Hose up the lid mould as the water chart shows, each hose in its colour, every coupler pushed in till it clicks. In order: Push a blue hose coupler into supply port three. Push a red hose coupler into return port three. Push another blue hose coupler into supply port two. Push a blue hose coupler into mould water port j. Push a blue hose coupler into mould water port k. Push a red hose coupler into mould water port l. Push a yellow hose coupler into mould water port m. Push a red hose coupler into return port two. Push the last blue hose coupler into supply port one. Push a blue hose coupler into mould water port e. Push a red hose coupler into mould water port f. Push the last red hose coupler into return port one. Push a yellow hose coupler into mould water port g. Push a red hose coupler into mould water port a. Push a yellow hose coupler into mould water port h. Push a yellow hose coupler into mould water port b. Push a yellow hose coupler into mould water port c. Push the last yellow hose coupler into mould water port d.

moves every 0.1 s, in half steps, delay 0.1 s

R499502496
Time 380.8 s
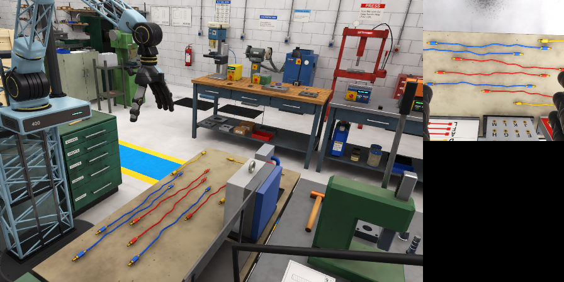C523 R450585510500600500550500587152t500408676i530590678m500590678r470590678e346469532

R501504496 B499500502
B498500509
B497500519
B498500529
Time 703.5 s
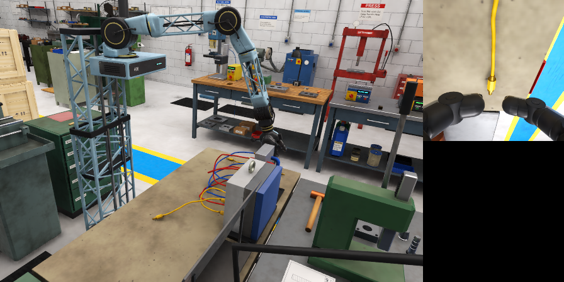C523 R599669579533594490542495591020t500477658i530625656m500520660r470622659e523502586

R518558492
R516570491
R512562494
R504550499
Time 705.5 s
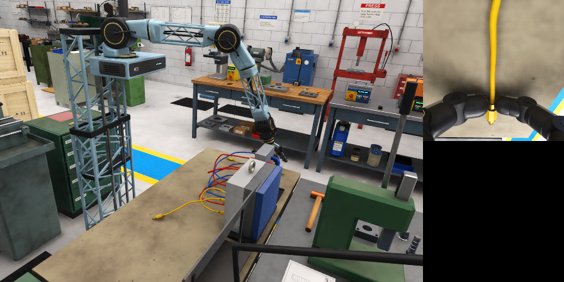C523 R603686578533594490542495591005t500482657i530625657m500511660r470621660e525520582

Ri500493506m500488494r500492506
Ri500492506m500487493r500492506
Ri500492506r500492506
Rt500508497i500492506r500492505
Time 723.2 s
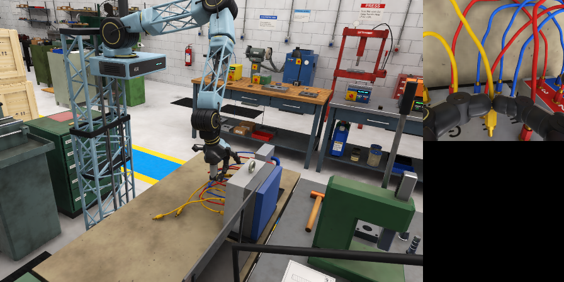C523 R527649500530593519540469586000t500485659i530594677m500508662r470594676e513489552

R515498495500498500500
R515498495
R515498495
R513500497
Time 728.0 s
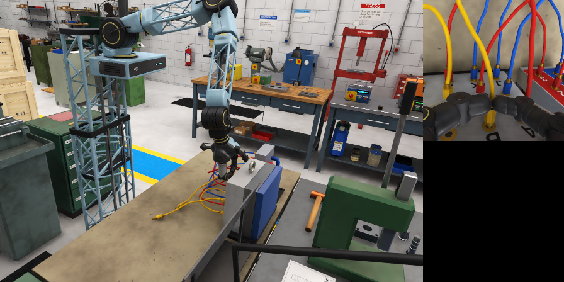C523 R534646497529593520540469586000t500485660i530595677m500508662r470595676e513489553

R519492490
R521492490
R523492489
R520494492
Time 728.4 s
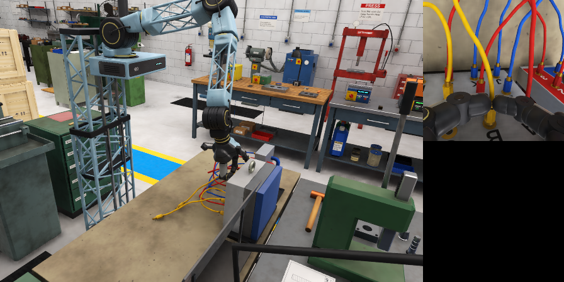C523 R536645497529593520540469586000t500485660i530595677m500508662r470595676e513489553

hold
hold
hold
R509496496
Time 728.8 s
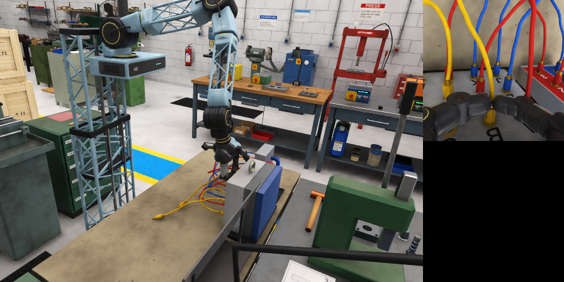C523 R536645497529594520540469586000t500485660i530595677m500509662r470595676e513489553

R500498500498498498500
R500498502t500507494i500508496m500490492r500508496
R500498502t500498498i500520488m500502496r500517491
Rt500493499i500521488m500511498r500522487
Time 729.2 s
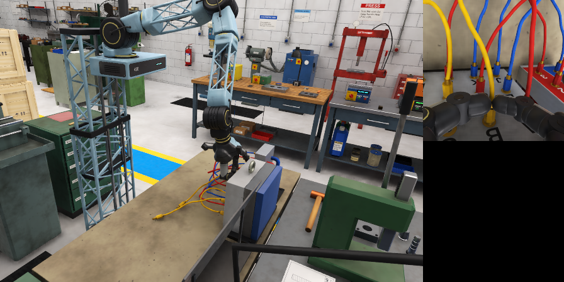C523 R536645497529593520540469586000t500485660i530596676m500508662r470596676e513489553

Rt500492500i500516489m500513499r500520487
Rt500492500i500514489r500515489
Rt500494500i500506495m500505501r500509492
Rt500498499i500510491
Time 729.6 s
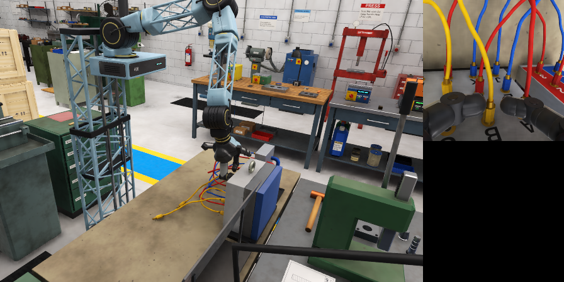C523 R536645497530593520539469587018t500478659i530616664m500519660r470620661e513489553

R498496502t500501499i500505496r500503497
R486476507i500504496r500503497e499480514
R474454515500502500500r500503497
R468450515500516502500i500502498r500503497
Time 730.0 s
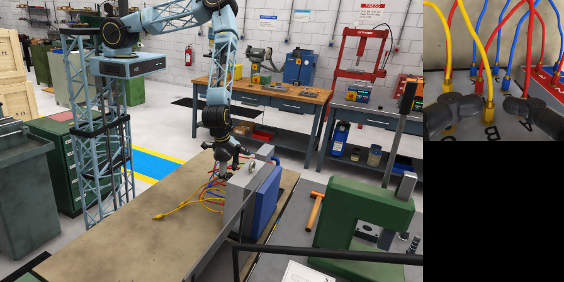C523 R534643497530593520539469587021t500477658i530623659m500521660r470621661e513487554

R464460513499530506500r500503497
R465476509501536506500r500503497
R466486507501536506500
R464492504501536506500r500503497
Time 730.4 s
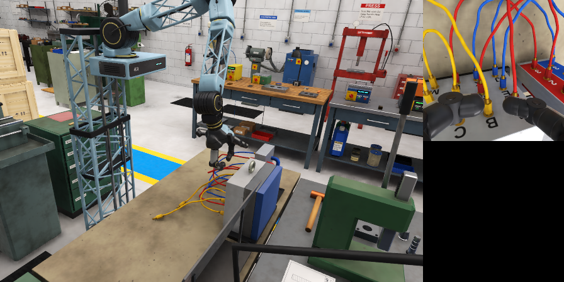C523 R527634500531594513556471578020t500477658i530625657m500521660r470619662e511476559

R465496502499536506500r500507494
R465502500501536506500
R467506501501536506500
R467506499501536506500
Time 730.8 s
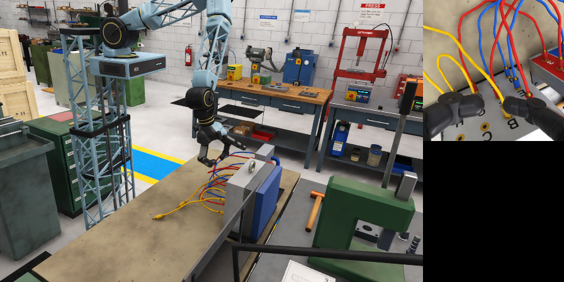C523 R519633500530595505576473559020t500477658i530625657m500521660r470621660e510473561

R469506499501536506500r500501499e502496511
R470506497503536507500e503500507
R472506498503536507500
R470508497503536507500
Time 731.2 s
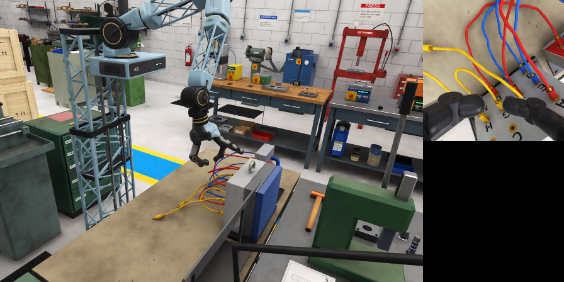C523 R512635500526596499590476535020t500477658i530625657m500521660r470624657e510472562

R470508497503536505500
R472506496503536505500
R472506496503536505500
R472508496503536505500
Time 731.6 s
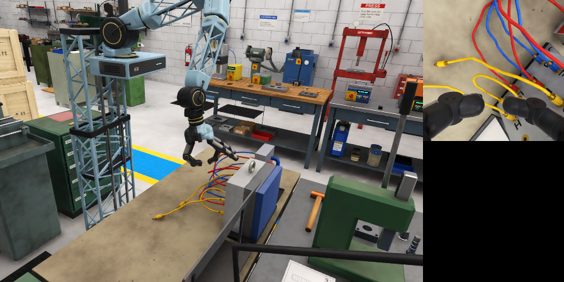C523 R506636499522597494597479508020t500477658i530625657m500521660r470625657e509471561

R473508494503536505500
R475508494503534505500
R473508492503534503500
R473510492505536503500e493504478
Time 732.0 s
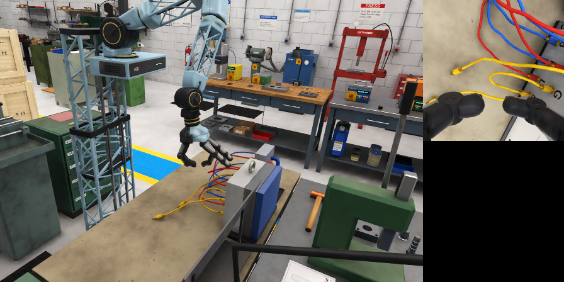C523 R500638498517598491596481480020t500477658i530625657m500521660r470625657e508470557

R474510490505536503500
R475510490505536503500
R476512488506536501500
R478516489506536501500
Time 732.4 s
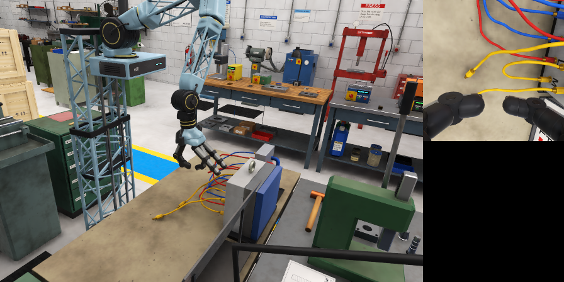C523 R494641496513599491587484454020t500477658i530625657m500521660r470625657e506470552

R480520489504536501500
R483524492504536501500
R485526493506536501500
R489530493506536501500e491518467
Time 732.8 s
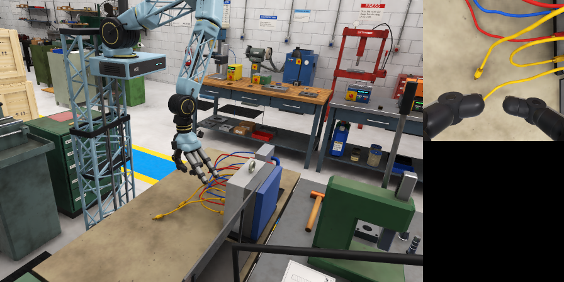C523 R489645494510599491571487431020t500477658i530625657m500521660r470625657e503472544

R491532494506536499500e494522470
R497534497504536499500e493524468
R497536497504536499500e491524465
R497540497504536499500e491528465
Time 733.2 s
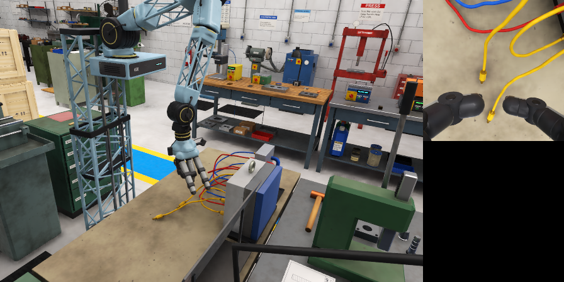C523 R487652492508599493549490413020t500477658i530625657m500521660r470625657e501477537

R499542496505534497500e491530465
R500548498505530497500e498542471
R501546496502522498500e501540478
R500530498500512500500e504528491
